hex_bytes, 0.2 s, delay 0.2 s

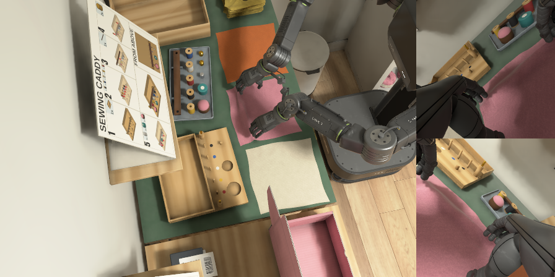R 102 1419 746, 0 100 0, -97 0 -26, 60, tips 13 3 104, 18 76 105, 3 76 105, -11 76 102, -23 77 91. L 143 1419 586, 0 100 0, 97 0 26, 60, tips 13 -3 104, 18 -76 105, 4 -76 105, -11 -76 102, -23 -77 91. Base. Camera 1458, -4 93 36, 100 4 0

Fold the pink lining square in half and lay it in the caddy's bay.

80A7D78708008008004248008008008008008008008008008008008008008008007F6834871800800800408800800800800800800800800800800800800800800800800800800
